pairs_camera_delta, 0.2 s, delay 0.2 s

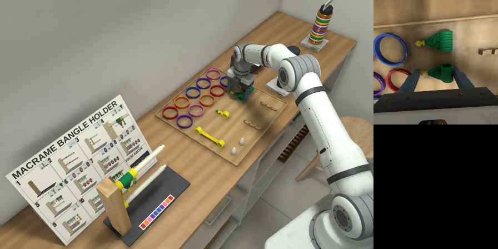R 228 -137 1416, 0 65 76, 78 47 -41, 76. Base. Camera 1015, 0 -65 -76

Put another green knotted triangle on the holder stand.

position x=+1 y=-16 z=-19 rotation rx=+0.0 ry=+0.0 rz=+0.1 grip=-10 | base forward=+0 left=+0 turn_left=+0.0
